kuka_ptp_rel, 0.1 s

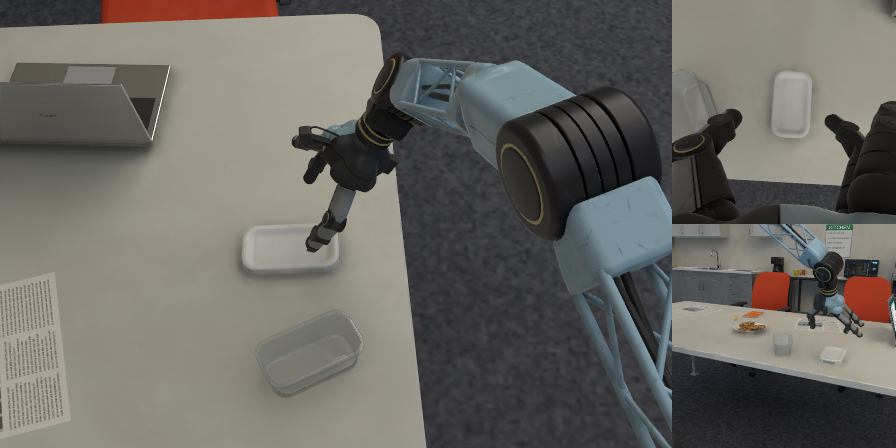R joints 23 60 -6 69 46 52 -11, 909 -268 886, 34 38 -86, 72 -70 -2, 115, tips 0 -70 176, 30 122 159, 0 68 178, -30 124 157. Torso joints 524. Camera 271 344 1962, 43 -44 -79, -74 -68 -2

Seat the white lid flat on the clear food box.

PTP_REL {A1 -1.52, A2 2.33, A3 -1.63, A4 -3.64, A5 -1.77, A6 1.06, A7 3.23}
GRIP(115.6)
